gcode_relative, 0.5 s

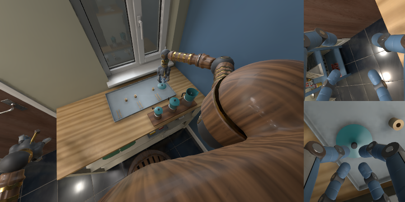R 707 -495 100, -1 1 -100, 96 28 -1, 30, tips 0 -25 179, 25 0 179, 0 25 179, -25 0 179. L 561 577 154, 59 40 -71, 28 -92 -29, 90, tips 0 55 179, 54 0 179, 0 -55 179, -54 0 179. Base. Head -29 57. Camera 98 -34 858, 48 -26 -84, -48 -88 0

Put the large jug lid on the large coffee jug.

T1 G91 G1 X0.0 Y-0.1 Z-6.4 A0.0 B0.0 C0.0 S30.0
T2 G91 G1 X-0.4 Y0.1 Z0.2 A0.0 B0.0 C0.0 S89.9
